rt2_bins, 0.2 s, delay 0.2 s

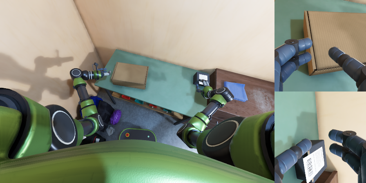R 563 -478 928, 90 14 -41, 42 -11 90, 25, tips 0 -21 145, 12 21 146, -12 21 147. L 596 291 976, 73 -35 -59, -34 -93 14, 24, tips 0 21 146, 12 -20 147, -12 -20 146. Base. Camera 95 4 1661, 44 3 -90, 7 -100 0

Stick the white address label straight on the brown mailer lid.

0 128 113 103 123 123 125 203 128 128 128 128 128 128 128 128 128 128 128 128 128 128 128 207 128 128 128 128 128 128 128 128 128 128 128 128
